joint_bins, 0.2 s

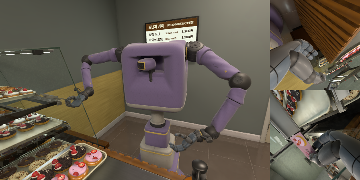R joints 65 85 -115 114 -69 -50 -43, 439 -444 1124, 84 18 51, 53 -8 -84, 0, tips 17 32 105, 26 44 107, 7 44 107. L joints 57 48 -126 83 -131 -45 4, 373 185 931, 34 -87 36, -12 34 93, 53, tips 17 -6 105, 26 -75 106, 7 -75 106. Torso joints 508. Camera 1048 269 1422, -88 -38 -29, -38 92 -6

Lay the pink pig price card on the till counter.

125 130 127 134 127 123 125 1 128 128 128 128 128 128 128 128 128 128 128 128 128 128 128 128 164 128 128 128 128 128 128 128 128 128 128
